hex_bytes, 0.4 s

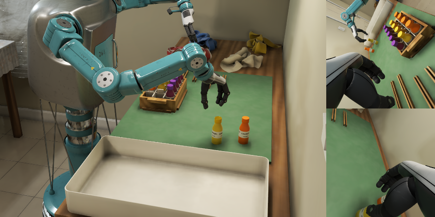R 174 607 1225, -1 100 1, 84 0 54, 42, tips 15 18 125, 21 75 125, 4 75 125. L 144 557 1811, 36 93 -8, 4 6 100, 42, tips 15 -18 125, 21 -76 125, 4 -75 125. Base. Camera 1560, 0 46 89, 100 0 0

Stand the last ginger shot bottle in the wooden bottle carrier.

6927F58968007F57F38E28008008008008008008008008008008008008008008008EE800800800800800800800800800800800800
